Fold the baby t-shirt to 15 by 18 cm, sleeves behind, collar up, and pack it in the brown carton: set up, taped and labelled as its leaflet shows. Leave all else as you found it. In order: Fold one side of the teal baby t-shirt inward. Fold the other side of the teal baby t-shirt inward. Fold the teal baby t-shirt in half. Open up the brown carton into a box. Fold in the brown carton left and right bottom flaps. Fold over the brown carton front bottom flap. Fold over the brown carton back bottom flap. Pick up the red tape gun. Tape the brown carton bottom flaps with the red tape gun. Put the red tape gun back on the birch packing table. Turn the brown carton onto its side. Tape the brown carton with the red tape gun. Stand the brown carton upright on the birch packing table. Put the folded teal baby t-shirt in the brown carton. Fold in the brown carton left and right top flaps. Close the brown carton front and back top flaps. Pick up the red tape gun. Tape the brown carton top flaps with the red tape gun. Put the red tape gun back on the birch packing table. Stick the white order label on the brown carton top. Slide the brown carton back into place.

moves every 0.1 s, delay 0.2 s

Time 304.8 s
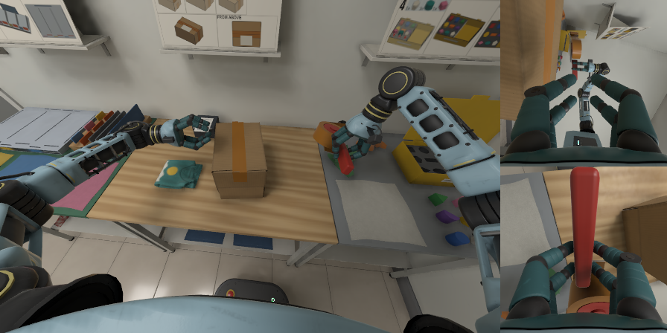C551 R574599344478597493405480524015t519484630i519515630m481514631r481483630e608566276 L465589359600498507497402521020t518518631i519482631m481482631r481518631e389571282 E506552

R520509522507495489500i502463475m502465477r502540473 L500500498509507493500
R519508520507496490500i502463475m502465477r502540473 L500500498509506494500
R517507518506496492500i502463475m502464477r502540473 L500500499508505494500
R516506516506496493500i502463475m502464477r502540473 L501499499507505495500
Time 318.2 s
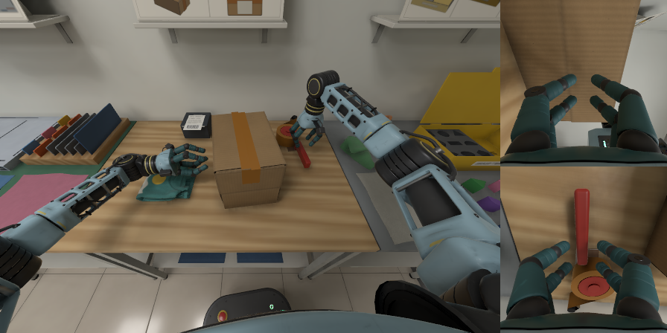C548 R553607379498600504401498487033t518475632i519524631m481525631r481476631e583564307 L462597346599500516500400500020t518518631i519482631m481482631r481518631e390581264 E491549

R498487489498499515500t500508498i500490497m500490497r500510497
R498486488497500517500t500503500i500497500m500497500r500503500
R496486487496499520500t500507498i500490497m500490497r500510497
R495486485496499522500t500499500i500502501m500502501r500498501
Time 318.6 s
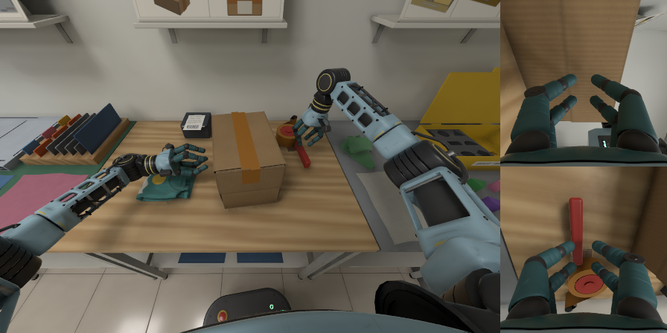C548 R552604377484599502402485486019t518482631i519517630m481517630r481483630e587564306 L462597346599500516500400500020t518518631i519482631m481482631r481518631e390581264 E491549

R495489485496499523500i500503501r500497501
R494491485496499524500
R493493486496499524500
R492495487496499524500
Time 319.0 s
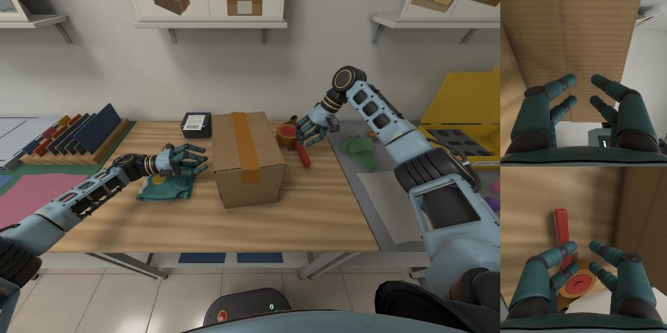C548 R550599372461592497409461487017t518483630i519516630m481516630r481484630e592566302 L462597346599500516500400500020t518518631i519482631m481482631r481518631e390581264 E491549

R490496487495499524500
R489497487495499524500
R488498488495499524500
R487498488496499524500
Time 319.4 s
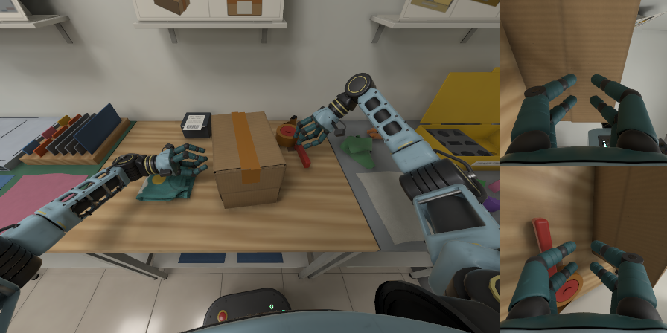C548 R547598368438578493423438488020t518482630i519518631m481517631r481482631e595570299 L462597346599500516500400500020t518518631i519482631m481482631r481518631e390581264 E491549

R486499488496499524500
R485499488496499524500
R485499488496499524500
R484499489496499524500
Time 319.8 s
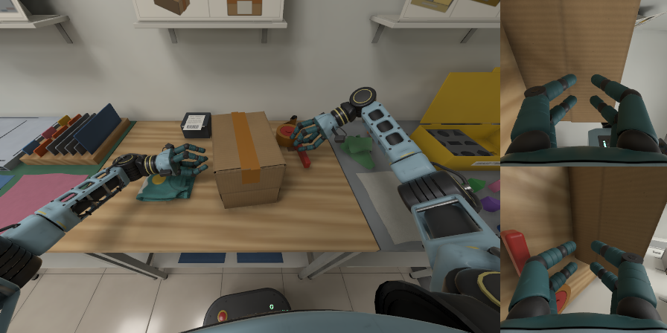C548 R542597365420559489442419491020t518482630i519518631m481517631r481482631e596576296 L462597346599500516500400500020t518518631i519482631m481482631r481518631e390581264 E491549

R484500489496499523500
R484501489496499523500e492519493
R484501489496500522500e492518493
R486501490496500521500e492517493
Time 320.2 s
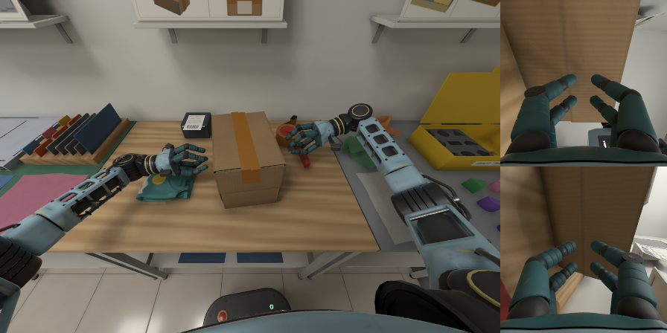C548 R536596361407535486465406494020t518482630i519518631m481517631r481482631e595583293 L462597346599500516500400500020t518518631i519482631m481482631r481518631e390581264 E491549

R487502491497500518500
R488504492497499516500
R490504493498499514500
R491504494498499511500
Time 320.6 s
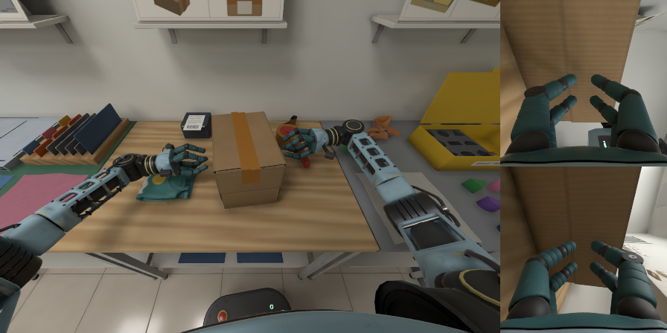C548 R532596359402513485487401498020t518482630i519518631m481517631r481482631e593588291 L462597346599500516500400500020t518518631i519482631m481482631r481518631e390581264 E491549

R495502496499500507500
R497501497
hold
hold
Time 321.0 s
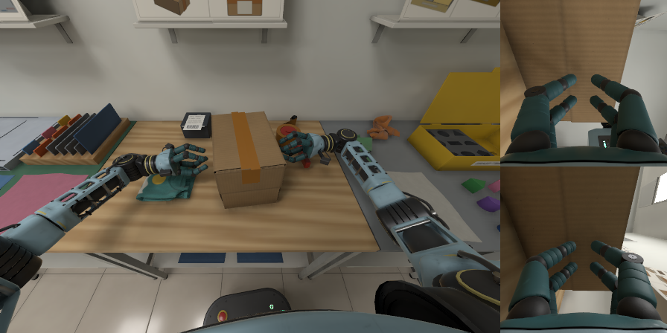C548 R529597357401501484499400500020t518482630i519518631m481517631r481482631e590592290 L462597346599500516500400500020t518518631i519482631m481482631r481518631e390581264 E491549

R498499498 L501500499
R497499498 L503499499
R495499498 L505499500
R494499498 L506499500
R493499498 L507499500
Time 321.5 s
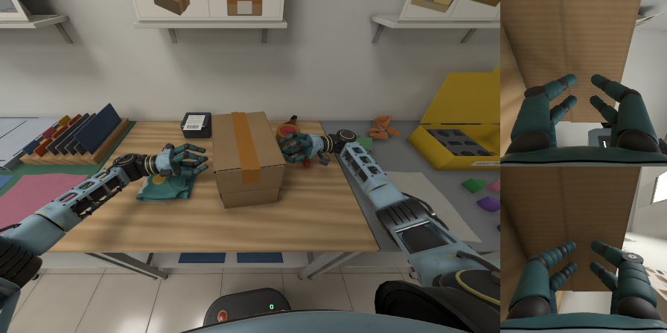C548 R529597357401500484500400500020t518482630i519518631m481517631r481482631e590593289 L462597346599500516500400500020t518518631i519482631m481482631r481518631e390581264 E491549

R492499498 L508499500
R492498497 L509498500
R491498497 L509498500
R491498497 L509498500
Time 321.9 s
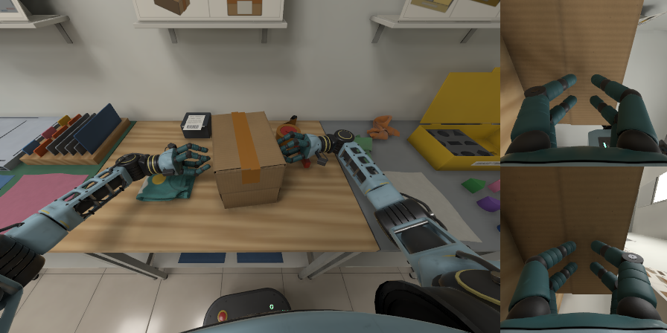C548 R526597357401500484500400500020t518482630i519518631m481517631r481482631e589593289 L464597346599500516500400500020t518518631i519482631m481482631r481518631e391581265 E491549

R491499497 L508499501
R492499497 L508499501
R493499497 L507499500
R494498498 L506499500
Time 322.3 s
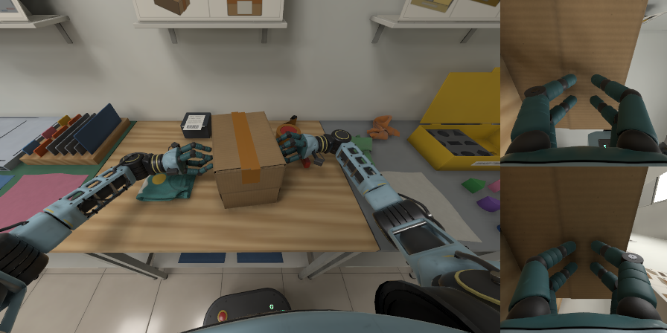C548 R524597356401500484500400500020t518482630i519518631m481517631r481482631e588594289 L467597347599500516500400500020t518518631i519482631m481482631r481518631e392581266 E491549

L505499499
R496499498
R496499498 L504499499
Rm500501501 Li500499500
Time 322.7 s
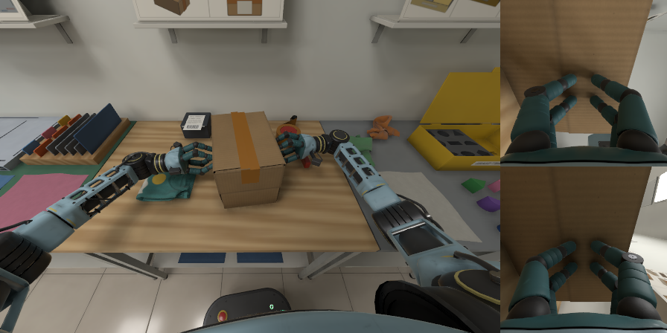C548 R522597356401500484500400500019t518482630i519518631m481517631r481482631e588594289 L469597347599500516500400500019t518518631i519482631m481482631r481518631e392582266 E491549

Rt500501500i500497499m500497499r500503499
Rt500504499i500492498m500492498r500508498
Rt500506498i500489496m500489496r500511496
R497497498t500506498i500491497 L504497499i500499501e500496503
R497493498t500503500i500497499m500497499r500504499 L504494498499500500500
R498489497499500501500t500495503i500509503m500510503r500492503 L503490497t501501501r500501501
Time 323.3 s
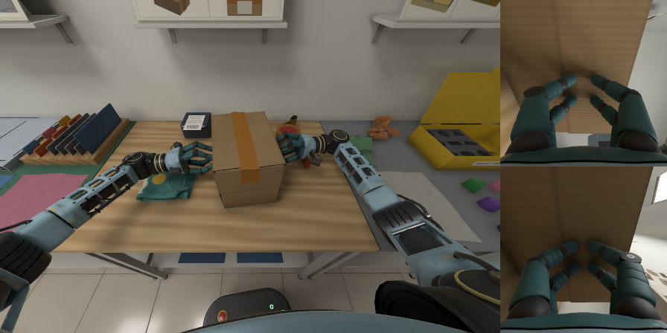C548 R522597356401501484499400500011t518485629i519512629m481512629r481487629e588594289 L469597347599500516500400500020t518518631i519482631m481482631r481518631e392582266 E491549

R498486497498501500500t500492504 L503486497498500500500i500501500
R497486496t500492504m500509503 L503487497
R497490497498501500500t500494503r500495502
R497494497499500501500 L504495498499501500500
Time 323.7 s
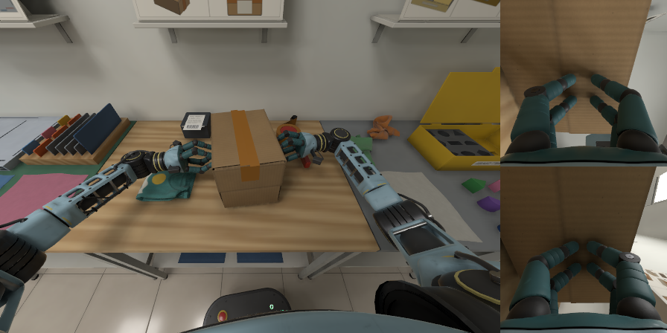C548 R522594355401501484499400501013t518484630i519514630m481514630r481487630e589594289 L469594347599500516499400501020t519518631i519482631m481482631r481518631e391580266 E491549

Rt501497501i500502501m500504501r500499500
Lt499500500
Li500499500m500499501
R500499498500500500500t500499500m500504501 L500499499500500500500r500499500
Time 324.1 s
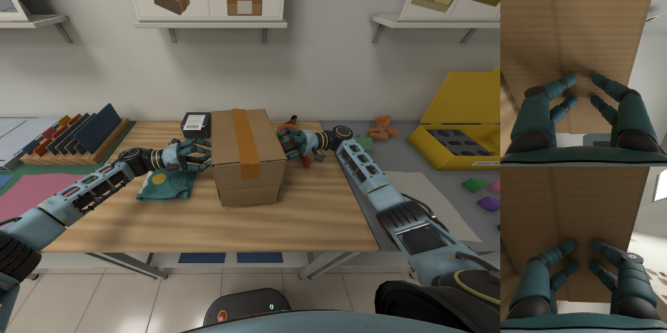C548 R522592355401501484499400502021t519480632i519517631m481516630r481482631e590594288 L469592347599500516500400503020t519518632i519483631m481483631r481519631e390579266 E491549

hold
L500499499
Rt500500499m500503501
Rt500501499
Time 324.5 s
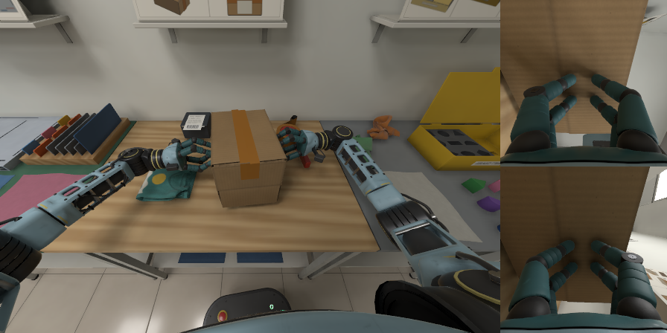C548 R522592355401501484499400503022t519480632i519518631m481518631r481482631e590594288 L468592347599501516500400503020t518518632i519482631m481481631r481518631e391578266 E491549

R499499499t500502499m500502501
R498499499 L502499499
hold
R497499498t500501500m500501501 L504499499
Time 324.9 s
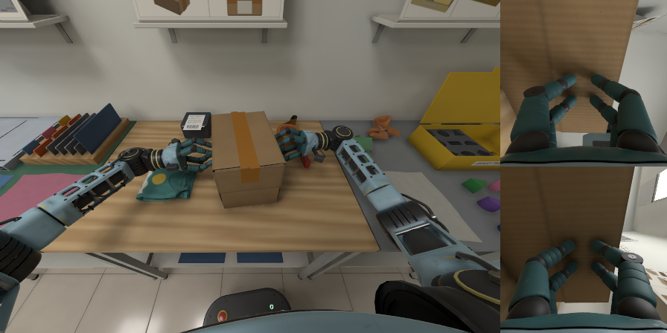C548 R522592355401501484499400503021t519481631i519518631m481519631r481482631e590594288 L468592347599500516500400503020t518518631i519482631m481481632r481518631e390578266 E491549

R496499498 Lm500501499
Rm500501501 Lt501500499
L504500499
R496500498m500501501 L504500499r500501500
Lt500501500
Lr500501500
Rt500502500i500498500m500498500r500502500 Lt499500500i500502500m500502500r500498500
R497500498t500505500i500496500m500495500r500504500 L503499499t499492497i500514495m500514495r500486495
R498500499 L501499499501500500500t500482493i500527487m500527487r500472487
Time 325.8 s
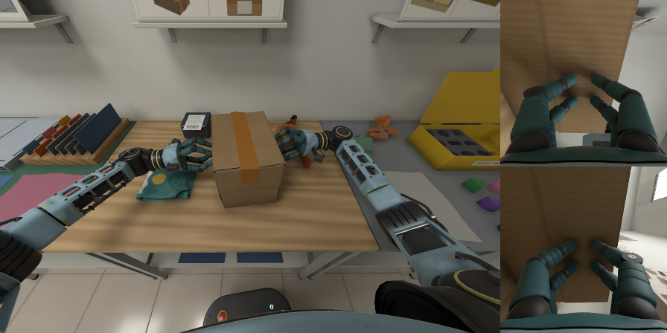C548 R522592355401500484499400503019t519482631i519518631m481519631r481482631e590594288 L469592347599500516500400503020t519518630i519482630m481482630r481518630e390579266 E491549

R499500501501500500500t500505500i500495500m500494500r500504500 L499500499t500476488i500536478m500535478r500463477
R502500502502500500500t500504500i500495500m500494500r500504500 L496500500502500500500t500481490i500527482m500527482r500472481
R503500503t500506498i500491497m500490496r500509497 L494500500t500483491i500523484m500526482r500473482
R504500502502500500500t500516492i500477488m500476487r500523488 L495500499502500500500t500505504i500492506m500494505r500506505
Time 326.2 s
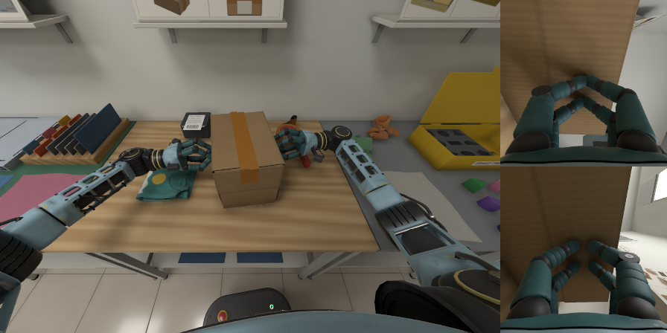C548 R522592356401500484499400502010t519487631i519513631m481514631r481486631e589594288 L469592347599500516500400502000t519508627i519498625m481495626r481505626e391579266 E491549

Rt500502499i500496499m500495498r500504499 L497500499t500504505m500495505
Rt500506498i500490496m500490496r500509496 Lt500503504r500505504
Rt500511494i500482490m500482490r500518490 L499499499t500495499i500506498m500508497r500491497
Rt500496502i500504502m500505502r500496502 L500499499t500499500i500499501m500500501r500500501
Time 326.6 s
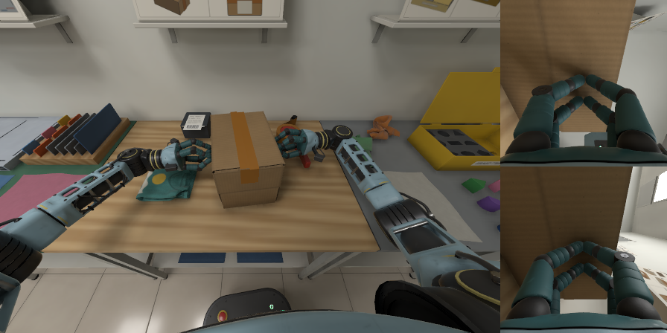C548 R523592357401500484500400500000t519493629i519506629m481506628r481493629e589593289 L467593347599500516500400500002t519511631i519493629m481491630r481509630e391579266 E491549

R500499499500500501500i500506502 L499499499500500499500i500498501m500498501r500502501
R501499499500500503500i500506502r500495502 L499500499501500498500r500504501
R502500499499500505500 L498500499501500496500
R502500499499500506500i500502501 L498500499501500494500
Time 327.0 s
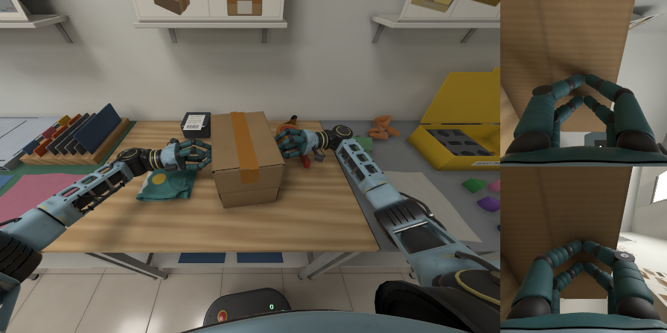C548 R523592357401500484500400500002t519490631i519508630m481509630r481491630e589593289 L467592347599499516499400500002t519510631i519492630m481491631r481509631e391579266 E491549

R502501499499500507500 L498500499501500493500
R501501499499500507500t500501500i500500501m500500501r500500501 L498500498501500492500
R501500499499500508500 L498500499502500492500
R500500499499500508500 L499500499502499492500
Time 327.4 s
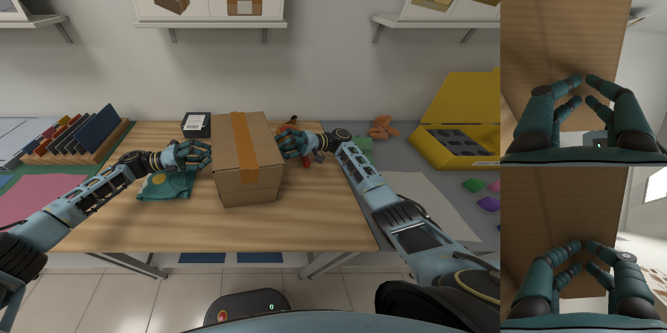C548 R524593357402493484507400501006t519489631i519511631m481511630r481489631e587594289 L467592347598493516493400499004t519510631i519490631m481490631r481510631e392581266 E491549

R499500498499500507500 L502500499502500493500
R496500498499500505500 L504500499501500495500
R494499497 L507500500
R491499497 L509500500
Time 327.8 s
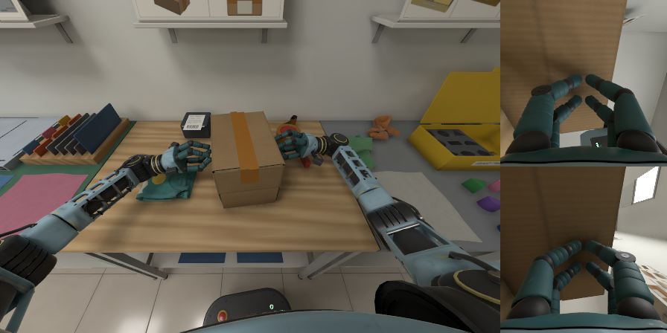C548 R524593357402485484515401502004t519490631i519510631m481511631r481489632e585596289 L466593347597484516485401497004t519510631i519490631m481490631r481510631e393584266 E491549

R493499497500500501500 L508500500
hold
Rt500498501 Li500498501
Lm500497501
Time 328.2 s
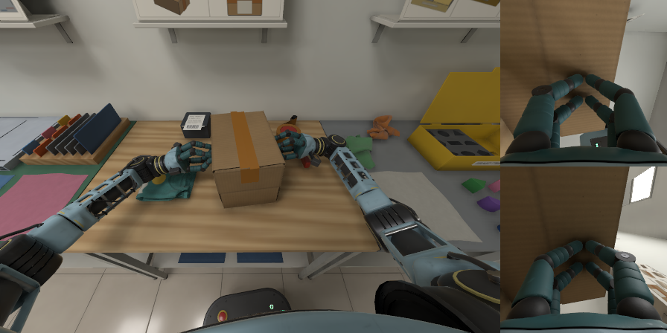C548 R522593356403483485517401503003t519491630i519510631m481511631r481491631e584597289 L468593348597483516483401497002t519510631i519492630m481492630r481510631e395585266 E491549

Li500496502m500496502
Rt499496502r500497501 Li500495502m500495502
R496498498 L503497499
R496494497500499500500 L503494498i500494502m500494502
R496491497499499500500t500496501r500496501 L504490497499500499500i500494503m500494503
R497487496t500495502 L505487497i500493503m500493503
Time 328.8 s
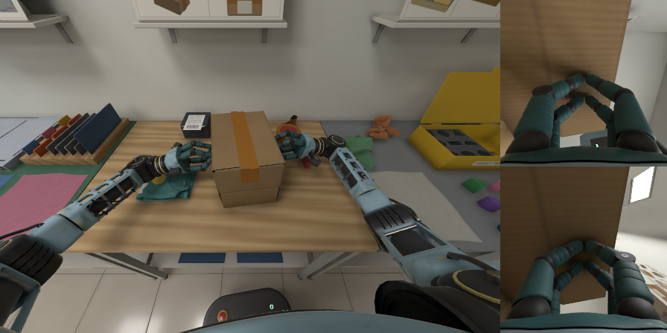C548 R522593356403483485517402503003t519491631i519510631m481511631r481491631e584597289 L468593348597483516483401497002t519510631i519492630m481492630r481510631e395585266 E491549

R497486495498500500500 L505485497498500499500
R497484495498501500500t500495502r500496502 L505484497498501499500m500493503
R496483495497501500500r500496502 L506483497497501499500i500493503
R496482495496500499500t500494502 L506482496496501499500
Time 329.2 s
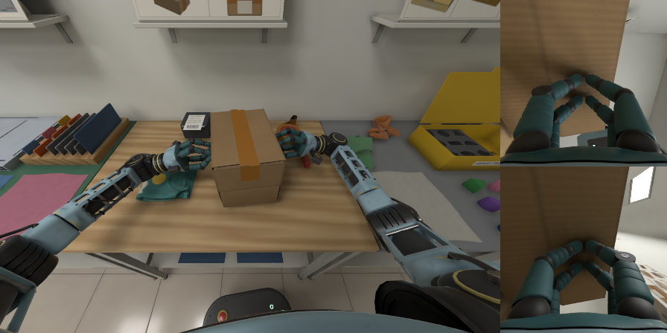C548 R522590356403483484517402504003t518491630i519510631m481511631r481491630e585597288 L468590347597483517483402498003t519510631i519491630m481491630r481510631e394584266 E491549

R496482494495500499500r500496502 L506482496495501499500m500493503
R496483494494500499500 L506483496494501499500i500493503m500492503
R496483493493501500500e509498496 L506483496493501499500
R496483494492501500500r500495503 L506482496492501498500
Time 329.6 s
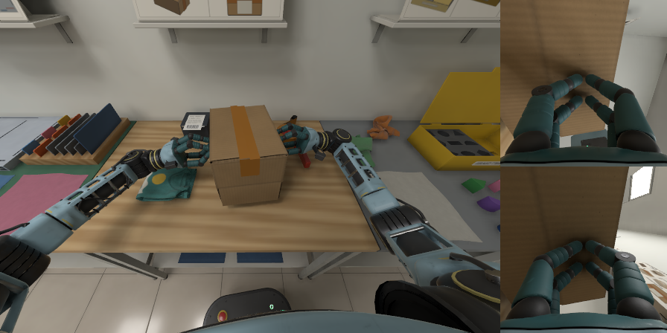C548 R522584355402483485516402508004t518491630i519510631m481511631r481490630e587597287 L468585347597483517482402503003t519510631i519491631m481491631r481510631e392582265 E491549

R496483493490501499500t500494503 L506482496490501498500i500492503
R496483493489501499500 L506483496489501497500m500492503
R496484493487501498500 L506484496487501497500
R496486493486501498500t500494502 L506485496486501497500
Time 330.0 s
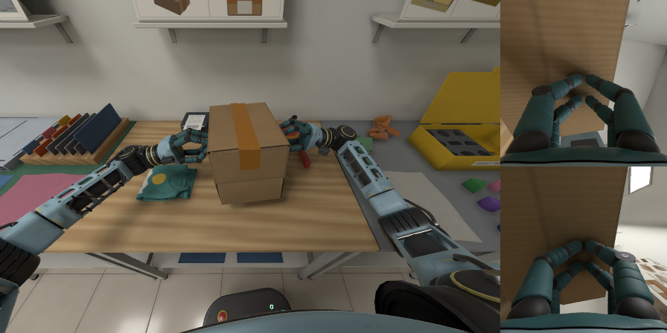C548 R523579354402483488515403517004t518490631i519510631m481511631r481490631e591596285 L468579346597483517481402511004t519510631i519490631m481490631r481510631e390580264 E491549

R495487492485501498500 L506486496485502497500
R495489492484501499500 L506489496484502497500
R495491493484501499500 L506491496484502497500
R495493493483501499500 L506493496483501498500m500492503e496490501
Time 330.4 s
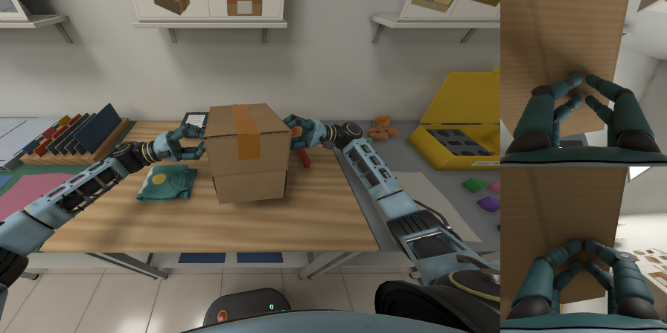C548 R523575352402484492512406531004t518490631i519510631m481511631r481490631e595595283 L468575345597484519479406526004t519510631i519490631m481490631r481510631e388577263 E491549

R496494493483501498500 L506494496483501498500i500492503
R496495492482501498500 L506495496482502497500
R496496492481501498500e507500492 L506496497481502497500
R495497493480501498500e505501492 L506497497480502497500
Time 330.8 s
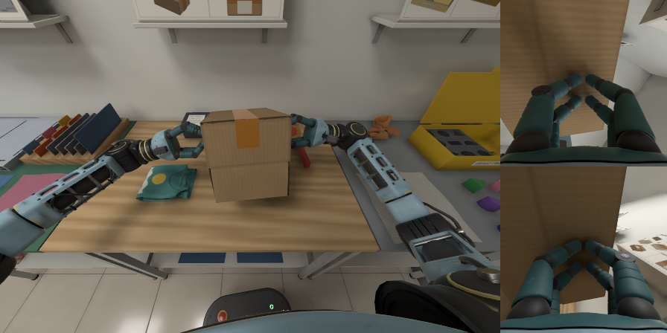C548 R523573351401485496511413548005t518490631i519510631m481511631r481490631e598594280 L469573344597485521477413543004t519510631i519490631m481490631r481510631e386574262 E491549

R495498493480501498500 L507497497479501497500i500492502
R495498493480501498500 L506498496479501497500
R495498493479501499500 L506498496479501497500
R495499493479502499500r500495501 L507499497479502498500m500493503
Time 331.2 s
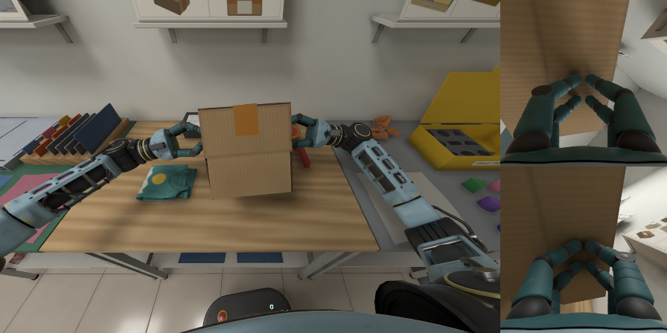C548 R523572350401488500510425565005t518489631i519510631m481511631r481490631e601593278 L469572344597487522476425561004t519510631i519490631m481489631r481510631e384572262 E491549

R496500493480501499500e505499494 L507499497480501498500
R496501494480501498500e504500494 L506500498480501498500
R495501494480501498500 L506501497480501498500
R495502495480501498500 L506502498480501498500
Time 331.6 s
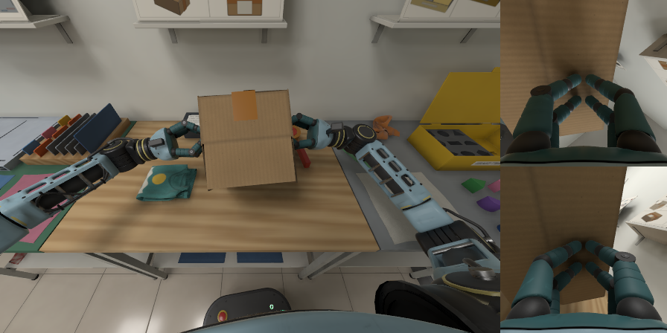C548 R524572348401490505510442581004t518490631i519510631m481511631r481490631e605591275 L469572343597490523475442577005t519510631i519489631m481489631r481510631e383569261 E491549

R495504494480501498500 L506503497480501498500i500494502
R496504495480501498500 L506504498480501498500
R495505495480501498500r500496502 L506505497480501498500m500494502
R496506495480502498500 L506505498480501499500m500494503
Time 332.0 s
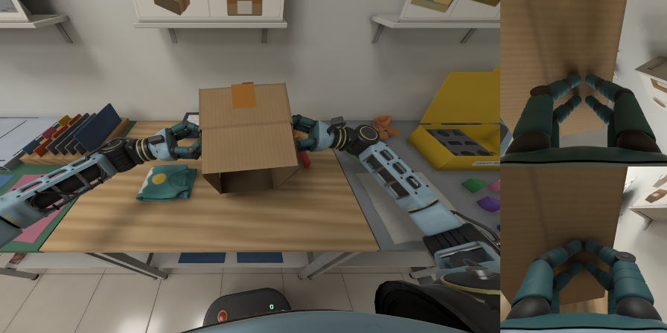C548 R524573347401493507510461592004t518490631i519510631m481511631r481489631e607590273 L469573343597493524475461588005t519510631i519489631m481489631r481510631e382567261 E491549

R495506495480502499500e503498497 L506505498480501499500i500495503
R496506494480501499500e502500497 L506505498480501499500
R495506495480501499500 L506506497480501499500
R496506495481501498500 L506506497480501499500
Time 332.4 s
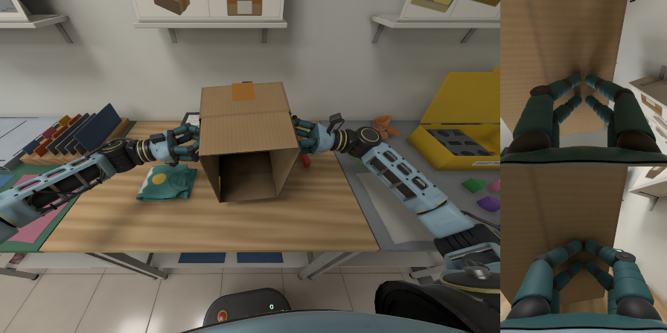C548 R524575346401497510510482598004t518490631i519510631m481511631r481489631e610587271 L469575342597497524476481595005t519510631i519489631m481490631r481510631e382565261 E491549

R495505495483501498500 L506505497483501499500
L506503498488501499500
Li500492502m500492502
L506499498498500500500
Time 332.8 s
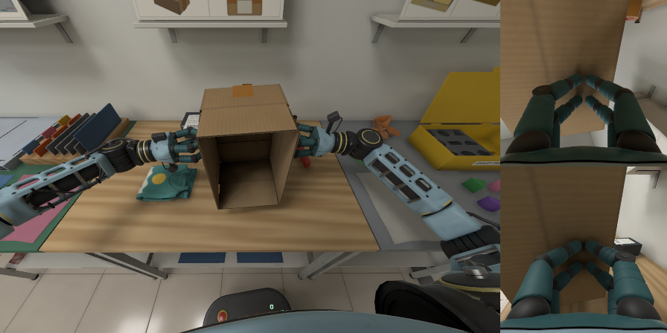C548 R524577345401500511511503599004t518490631i519510631m481511631r481490631e611586270 L469577342597501523477503597003t519510631i519491631m481491631r481510631e382563261 E491549

Lm500491502
Rt501494503 Lm500491503
R495500497499500500500r500495503 L505499498499500500500
R495502497494500500500 L505501498494500499500i500492503e502495505
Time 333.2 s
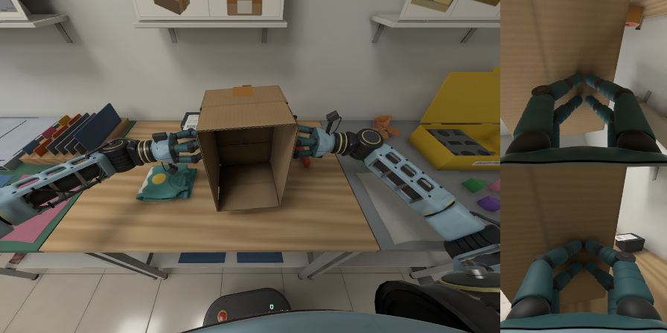C548 R524577345401501512512508599004t518490631i519510631m481511631r481490631e612585270 L469577342597502523477508597003t519510631i519491631m481491631r481510631e382563262 E491549

R496503496488501499500 L506503498488501499500e502494505
R496504495484501499500 L506504497483501499500m500491503e502492506
R496504494481501499500t500494502 L507504497481501499500
R495505493480501499500r500495502e501499499 L506504496480501499500i500491503
